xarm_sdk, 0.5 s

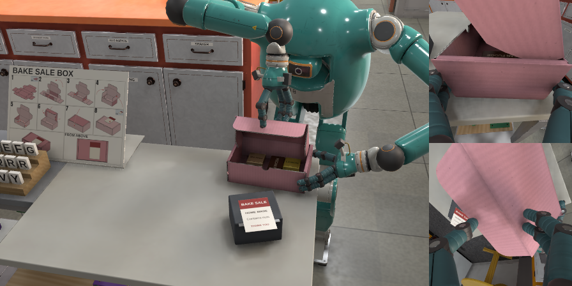R 490 -19 959, 32 4 -95, -87 41 -28, 67, tips 0 -43 146, 12 42 147, -12 41 147. L 467 78 795, 5 -94 -34, -100 -5 -1, 126, tips 0 82 141, 12 -80 142, -12 -78 143. Base. Camera 1535 233 1600, -77 -32 -55, -35 93 -5
right.set_servo_cartesian([489.8, -19.1, 959.4, -163.7, 9.7, -112.6])
right.set_gripper_position(454)
right.move_thumb(0.0, -42.9, 145.7)
right.move_index(11.5, 41.6, 146.7)
right.move_middle(-11.5, 41.4, 146.6)
left.set_servo_cartesian([467.3, 77.6, 794.5, -178.9, -70.3, -88.3])
left.set_gripper_position(850)
left.move_thumb(0.0, 82.2, 140.9)
left.move_index(11.5, -80.2, 141.8)
left.move_middle(-11.5, -78.3, 143.4)
base.move(0.0, 0.0, 0.0)

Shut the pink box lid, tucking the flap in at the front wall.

right.set_servo_cartesian([487.1, -17.7, 923.9, -188.1, 9.5, -120.6])
right.set_gripper_position(460)
right.move_thumb(0.0, -43.2, 145.8)
right.move_index(11.5, 41.9, 146.8)
right.move_middle(-11.5, 42.3, 146.6)
left.set_servo_cartesian([467.1, 77.5, 794.7, -178.2, -70.3, -89.0])
left.move_thumb(0.0, 68.5, 146.8)
left.move_index(11.5, -75.0, 144.4)
left.move_middle(-11.5, -60.9, 149.3)
base.move(0.0, 0.1, 0.0)
